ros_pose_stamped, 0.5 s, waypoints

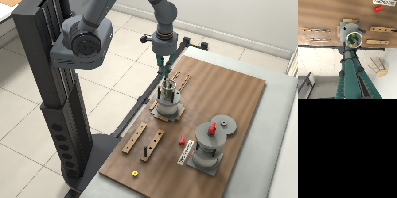R 411 -31 204, 0 0 -100, 45 -89 0, 16. Base. Camera 482 -1013 1070, -9 69 -72, 99 13 0
pose: {position: {x: 0.4106, y: -0.0308, z: 0.2042}, orientation: {x: 0.972, y: 0.234, z: 0.001, w: 0.001}}
gripper: {position: 0.0156}
base: {forward: 0.0000, left: 0.0000, turn_left: 0.000}

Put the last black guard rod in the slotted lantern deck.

pose: {position: {x: 0.3443, y: -0.1674, z: 0.1928}, orientation: {x: 0.959, y: 0.283, z: -0.001, w: 0.002}}
gripper: {position: 0.0206}
base: {forward: -0.0001, left: -0.0002, turn_left: 0.000}
